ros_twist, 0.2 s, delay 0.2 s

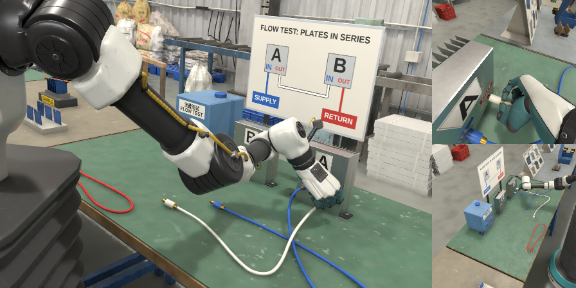R 455 -661 864, 44 -13 -89, -60 -78 -18, 0, tips 18 35 107, 21 55 109, 6 45 66, -10 42 59, -21 41 54. Base. Camera -549 -423 1347, 94 5 -33, 8 -99 7

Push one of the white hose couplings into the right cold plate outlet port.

twist: {linear: {x: 0.018, y: -0.009, z: 0.010}, angular: {x: 0.00, y: 0.00, z: 0.00}}
gripper: {position: 0.000}
thumb: {thumb_x: 0.000, thumb_y: 0.000, thumb_z: 0.000}
index: {index_x: 0.000, index_y: 0.000, index_z: 0.000}
middle: {middle_x: 0.000, middle_y: 0.000, middle_z: -0.008}
ring: {ring_x: 0.000, ring_y: 0.001, ring_z: -0.007}
little: {little_x: -0.001, little_y: 0.005, little_z: -0.009}
cmd_vel: {linear: {x: 0.000, y: 0.000}, angular: {z: 0.00}}
